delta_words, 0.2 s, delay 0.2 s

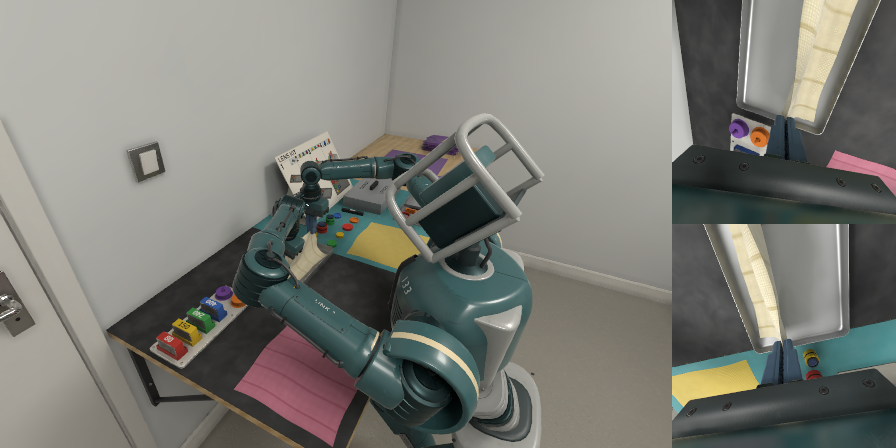R -71 615 985, 0 100 0, -89 0 46, 3. L -161 615 793, -26 96 13, 85 29 -44, 2. Base. Camera 716, 1 51 86, 100 -2 0

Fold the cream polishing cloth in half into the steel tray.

R left 47 down 52 away 24 tipaway 0 open 3 L left 47 down 53 away 24 tipaway 0 close 2 B500500500
